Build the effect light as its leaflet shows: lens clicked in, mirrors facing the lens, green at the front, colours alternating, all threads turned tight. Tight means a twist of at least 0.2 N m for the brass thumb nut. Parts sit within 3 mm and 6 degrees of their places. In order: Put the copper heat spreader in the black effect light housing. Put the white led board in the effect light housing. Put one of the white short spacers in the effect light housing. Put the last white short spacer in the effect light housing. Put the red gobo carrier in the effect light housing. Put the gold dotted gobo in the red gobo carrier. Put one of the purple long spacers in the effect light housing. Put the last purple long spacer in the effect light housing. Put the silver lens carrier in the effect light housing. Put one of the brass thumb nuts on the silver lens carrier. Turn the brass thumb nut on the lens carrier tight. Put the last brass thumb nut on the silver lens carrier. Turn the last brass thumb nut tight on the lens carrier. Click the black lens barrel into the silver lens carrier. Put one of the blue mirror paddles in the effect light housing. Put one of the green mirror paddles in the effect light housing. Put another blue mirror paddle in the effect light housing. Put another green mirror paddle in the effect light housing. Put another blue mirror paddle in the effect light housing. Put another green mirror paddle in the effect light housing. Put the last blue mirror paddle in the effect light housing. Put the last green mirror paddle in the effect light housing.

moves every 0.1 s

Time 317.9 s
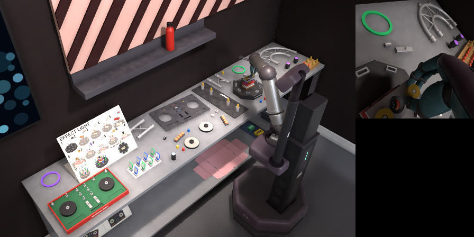C542 R637862776498600499552502585017t515531624i524562625m506564625r490543555l478542551e631784666

R502498499500572498500
R502498499500573497500
R501498499500573498500
R501498498499572498500
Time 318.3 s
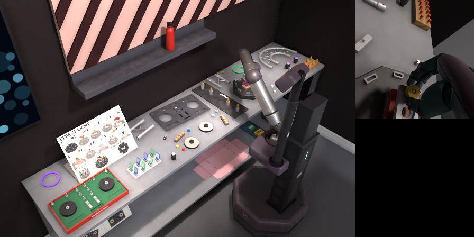C542 R637861777499600501597501525016t511531624i524561625m506563625r490543555l478542551e614797676

R501498498499568499500t507520493
R501499497499550499500
R501499496499530499500t511520494
hold
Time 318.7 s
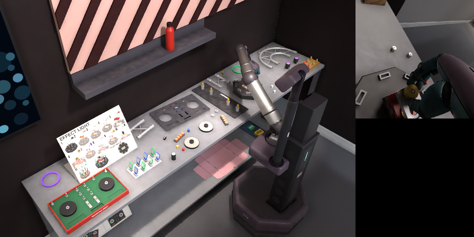C542 R637861776501600501596500473015t509532624i524562625m506562625r490543555l478542551e613812691

R501499499
Rt512520493i498492497m500492496
hold
R501499500499500501500t513520493
hold
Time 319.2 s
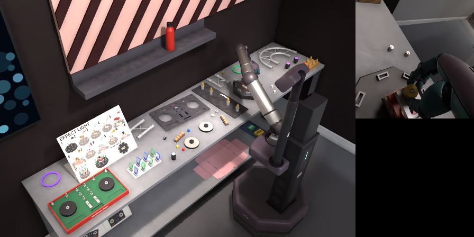C542 R637861776501600500596500471015t510532624i524562625m506562624r490543555l478542551e614813693

hold
Rt511515496i498493498m499494498
Rt504505499i499498499m500498499
Rt500499500i500501500m500501500
R501499500500496500500t500497500i500503500m501503500
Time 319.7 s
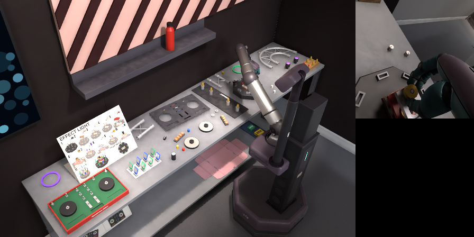C542 R637861776500600500596500471018t509530624i524563625m506563624r490543555l478542551e614813693

R500499501500477500500t501495500i500505500m500505500
R500499501500455500500t504490500i500510500m500511500r500498504l500498504
R499500501500437500500t506490500i500507501m500508501l500499503
R498500500500432500500t504495501r500498507l501498506
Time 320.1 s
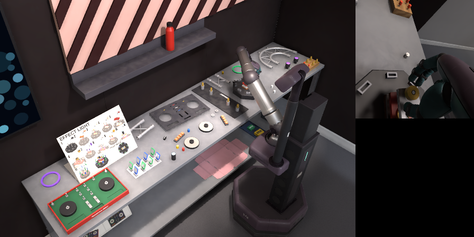C542 R638861777499600500599501515037t513520624i524572625m507572625r490541559l478541554e612805684

R498501499500447499500t502499500l500499503
Ri499500500r500500502l500500503
Rt501501500r500500502l500500502
Rr500499503
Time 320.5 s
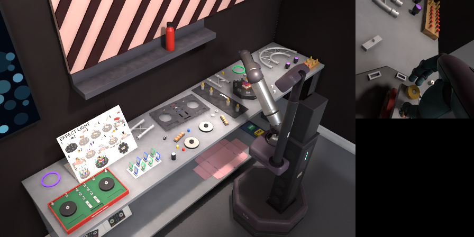C542 R637862777500600500587500549037t515520624i524572626m507573625r490541563l478540558e615795673

hold
Rr500500502l501500501
Rt500506500i500493500m500494500r500500501l501499502
Rt500512500i500487500m500488500
Rt500512500i500487500m500488500
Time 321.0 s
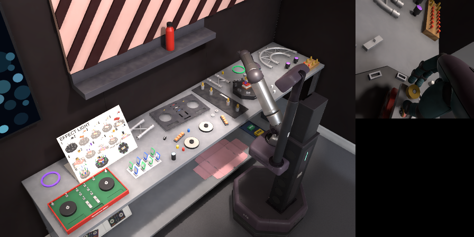C542 R637862777500600500587500550026t515526624i524566626m507567625r490540566l479539560e615795673

Rt500507500i500493500m500495500
Rt500503499i500497499m499497499
Rt501515495i499492497m499492496r500500498l500501498
Rt502520493i498490496m499489495r500500497l501500497
Rl501500497
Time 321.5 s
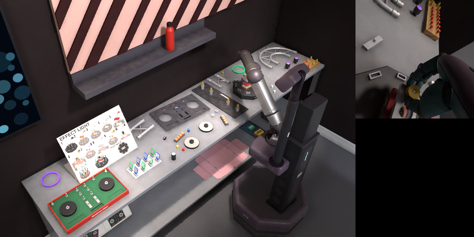C542 R637862777500600500587500550017t514530624i524561626m506564626r490540564l479539558e615795673

R501499499500501501500t503522492i498488496m500488495r500500497l501500497
R501499499500511500500t503525491i498487495m500486494r500500497
R501499499500522500500t504527490i498485495m499485494r500500497l500500498
R501499500500531500500t504529488i497485494m499484493r500500497l500500498
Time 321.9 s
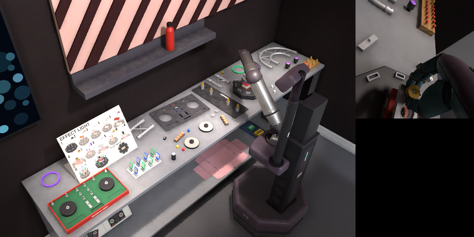C542 R637862777500600500592500539016t512530624i525559625m507564626r490540561l479539555e614796675

R502499499500535500500t506529488l500500498
R502499499500537500500t509528489i497488496r500501497l500501498
R502499498500537500500t512527490i497490497l500501498
R502499497500538500500t509523491i497490496m497484493
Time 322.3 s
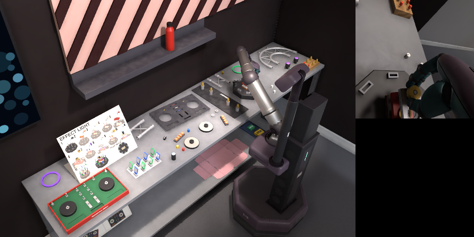C542 R637862778500600500600500501016t509531624i524557625m510566627r490540558l479540552e612805684

R502499497500536500500t507522493m496485494r499501499l500501499
R502500496499527501500t506520494i498492497m496485494l500501499
R501499495499516501500t508520494i499494498r500501499
Rt510520494r500501499l500501499
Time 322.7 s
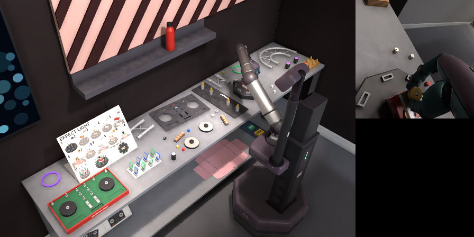C542 R638862778501600501597500475016t505530623i523555624m510568627r490541557l478541551e614813693

Ri499495498
Rt511520494r500501499
Rr500501499
hold
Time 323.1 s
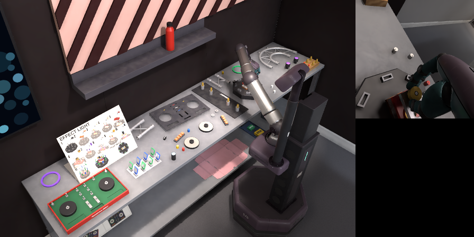C542 R638862778501600501597500475016t505530623i523555624m510568627r490542556l478542551e614813693

Rt510513497i500500499m497489495r500500502l500499501
R500499494499502501500t510501500i501509501m497497497r500498506l501498506
Rt509493501i501515501m498503498r500497507l500499506
Rt508492501i501515501m498503498r500499507l501498507
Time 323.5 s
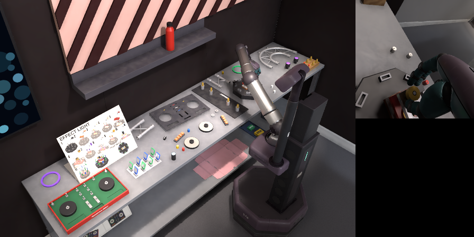C542 R638861777500600501596500473029t513525624i524566625m509572626r490540562l478540556e614813693

R499500498t506493500i500510500m498501498r500500504
Rt502496500i500503500m497501499r500500502
Rt500499500m498500500r500500502
Rt499501500
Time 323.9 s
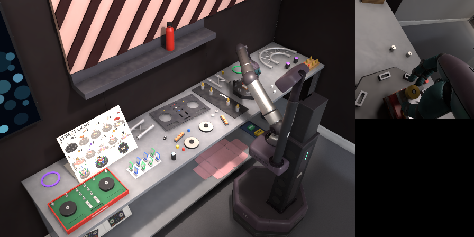C542 R637862777500600500596500473036t516521624i524572625m506572625r490540566l479539559e614813693

hold
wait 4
R502500500m501500500
hold
hold
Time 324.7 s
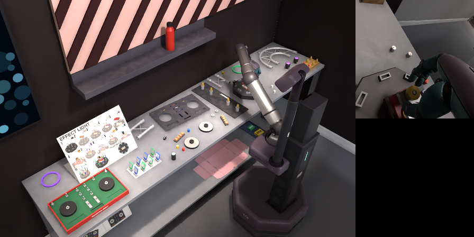C542 R638862777500600500596500473035t515522624i524572625m507572625r490540566l479539559e614813693

hold
hold
R499488498t500498500i500502500m500504500
R496478494500498500500
R484472479500491500500i500502500
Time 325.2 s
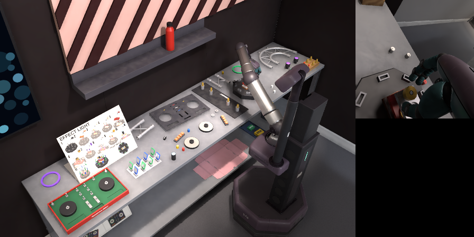C542 R637858776500600500597500474039t515520624i524574625m507575625r490540566l479539559e615813693

R470475462500483500500m499500500
R456481445500475500500
R449487435500470500500m500499500
R445493430500467500500
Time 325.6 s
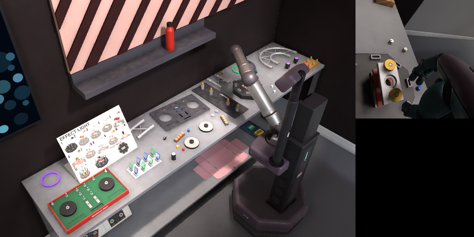C542 R624852760500600501600500500039t515520624i524574625m506574625r490540566l479539559e609799673

R444496428500466499500
R443499427499466499500
R443500427499466499500
R443501427499466500500
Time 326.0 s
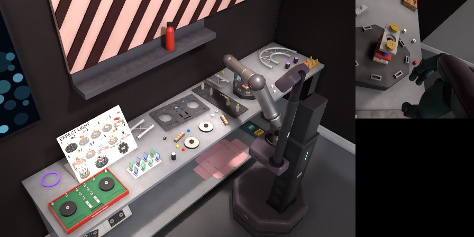C542 R606852738500600500593499536039t515520624i524574625m506574625r490540566l479539559e612786647

R443502428500466500500
R444502428500466500500
R443503428500466500500
R443503428499466500500
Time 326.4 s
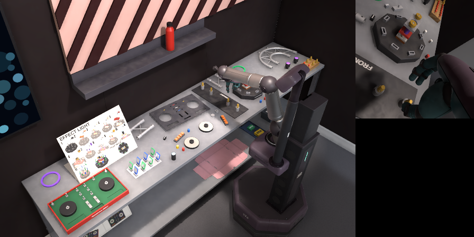C542 R588852715500600501574499567039t515520624i524574625m506574625r490540566l479539559e625779632

R443503427499466500500
R444504428499466500500
R444504428500466500500
R444504428500466500500
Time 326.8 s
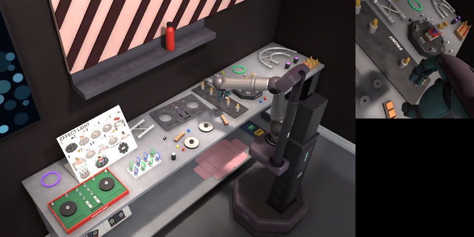C542 R569854693501600501545499589039t515520624i524574625m506574625r490540566l479539559e634777627

R443505427500466501500
R443505427499466501500
R443506428499466501500
R443506428499467500500
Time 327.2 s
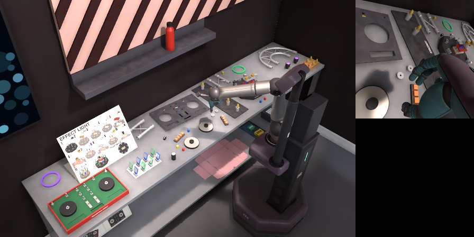C542 R551856670500600501510499600039t515520624i524574625m506574625r490540566l479539559e634777624

R444507428500467500500e484507483
R444507428500466500500e482508482
R444508428500466501500
R443508428500466501500
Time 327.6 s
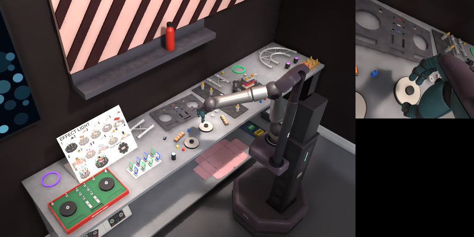C542 R533858648500600501473499596039t515520624i524574625m506574625r490540566l479539559e629779619

R443509428500466501500
R443509428499466501500
R444510429499466501500
R444511429499466501500
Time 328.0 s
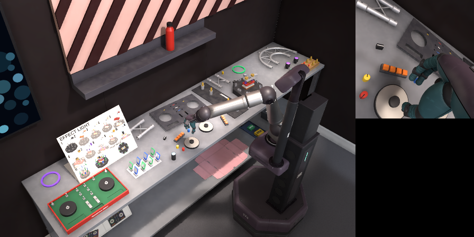C542 R515861625500600501440499580039t515520624i524574625m506574625r490540566l479539559e620783614

R444513430500467501500
R445515432500468501500
R449518437500470501500
R461521452499477501500
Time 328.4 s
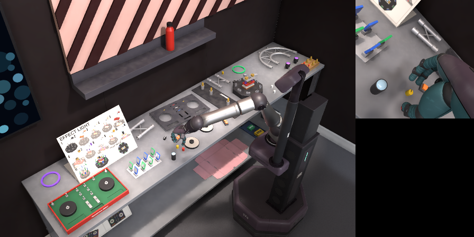C542 R498866604500600501417499556039t515520624i524574625m506574625r490540566l479539559e608791610

R474523468499484501500
R486517483499491501500
hold
hold
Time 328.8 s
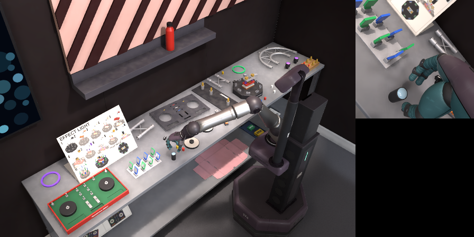C542 R493872598499600501411499546039t515520624i524574625m506574625r490540566l479539559e603796609

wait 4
R501499501
hold
hold
R500507502
R498516504
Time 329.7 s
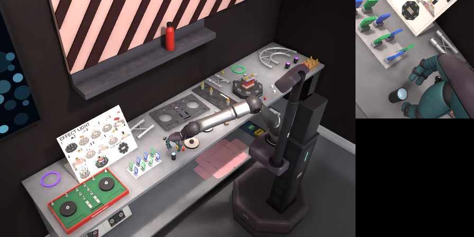C542 R493872598499600500411499546039t515520624i524574625m506574625r490540566l479539559e602796609

R498525504
R498529504500501500500
R499528502
R500525501
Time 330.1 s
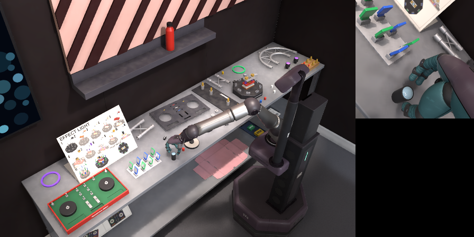C542 R492880599499600500412499547039t515520624i524574625m506574625r490540566l479539559e600798608

R501517500
R501509500
hold
hold
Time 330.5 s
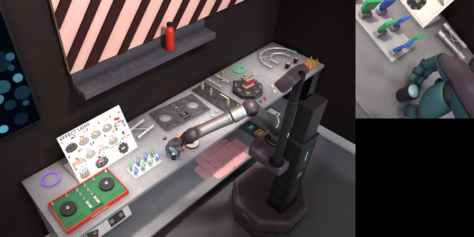C542 R492885599499600500412499547039t515520624i524574625m506574625r490540566l479539559e599800607

hold
Rt500506500i500494500m500495500
Rt500512500i500488500m500488500
Ri500488500
Rt500508500m500492500
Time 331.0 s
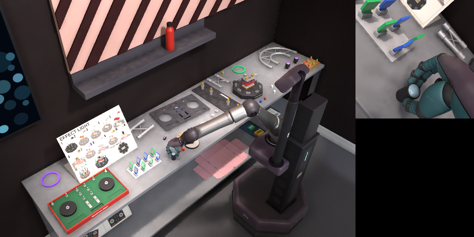C542 R492885599499600500412499547023t515528625i524565626m507566626r490540566l479539559e599800607

Rt500505498i499499499m500499499r500500499
Rt501514495i498496498m499497497r500500497l500501498
Rt502521493i498492497m499493496l501500497
R501497500t502519494r500500497l501500497
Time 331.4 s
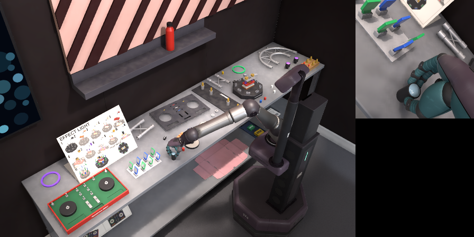C542 R492885599499600500412499547021t515530624i523566625m506566625r490540564l479539558e599800607

R501486500t502519494i499488496m500490496r500500497l501500497
R502473503r500500497
R507458515m500490497r500500497l500500498
R515449531500502500500i498489497r500500497l500500498
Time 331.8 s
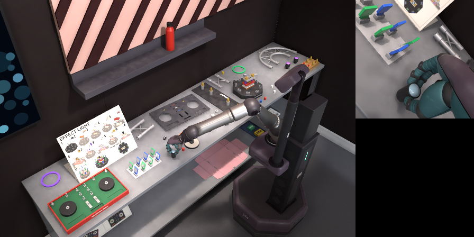C542 R492879600499600500412499547020t515530624i524565625m506565624r491540561l479539555e600798608

R524450550500503500500
R531454564500504500500r500501497l500501498
R537462573500504500500
R540467577500505500500
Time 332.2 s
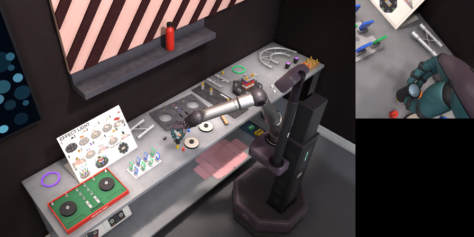C542 R500864618499600500413499550020t515530624i524565625m506565625r491541557l479540552e611788617

R543472578500505499500t501519494r499501499l500501499
R545476578500505499500
R548479577500505499500
R549480577500505500500r500502499l500501499
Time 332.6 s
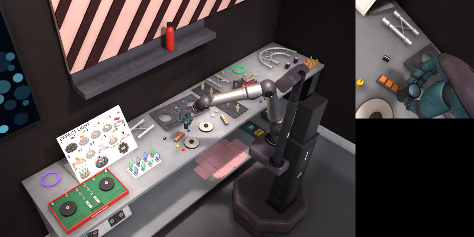C542 R513856642499600500416499555020t515530624i524565625m506565625r490541556l478541551e624780627

R551482577500505500500
R552483577500505500500
R553484576500505500500
R554485575500505500500
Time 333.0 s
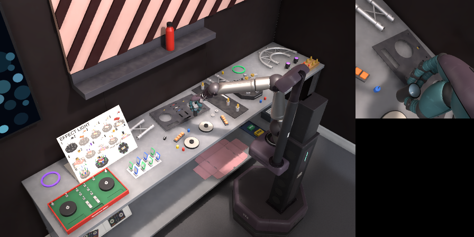C542 R529851666499600500419499559020t515530624i524565625m506565625r490543556l478542550e637776633

R556487574501505500500
R557488573501505500500
R558489573501506499500
R559489572500506499500
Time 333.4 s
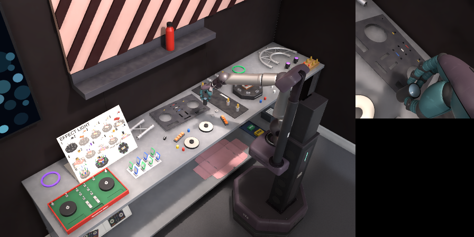C542 R546847689499600500423499563020t515530624i524565625m506565625r490543556l478542550e646774634

R560490571500506499500
R562491570500505500500
R563492570500505500500
R564493569500505500500
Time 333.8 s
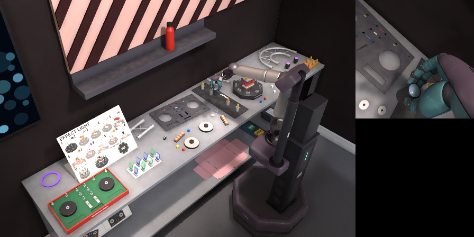C542 R564845712500600500427500568020t515530624i524565625m506565625r490543556l478542550e649774635

R565494568501505500500
R566495567501505500500
R567496565501506500500
R568497564500506500500
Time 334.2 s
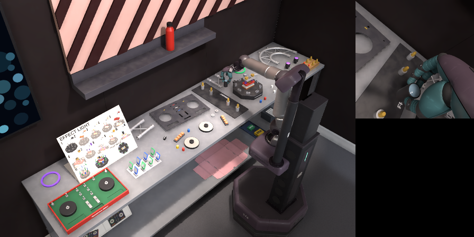C542 R584843733500600500430500572020t515530624i524565625m506565625r490543556l478542550e647775639

R570499563500506500500e481506527
R571500562500505500500
R572502560501505500500
R573505558501505500500
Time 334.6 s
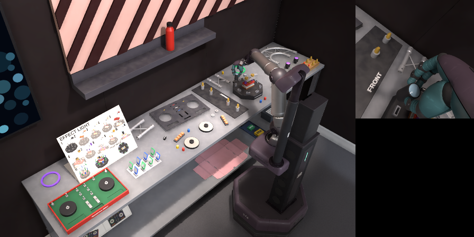C542 R606843753500600500435500576020t515530624i524565625m506565625r490543556l478542550e641777648

R572510554501505501500
R568515548501505501500
R554521536
R537524522500503500500
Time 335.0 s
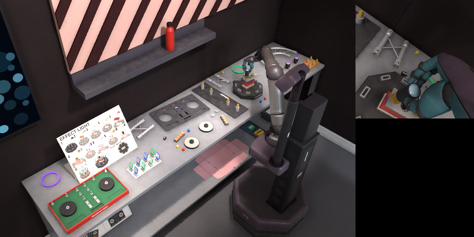C542 R627847769499600501439499579020t515530624i524565625m506565625r490543556l478542550e640781662

R520519511
hold
R503504501
hold
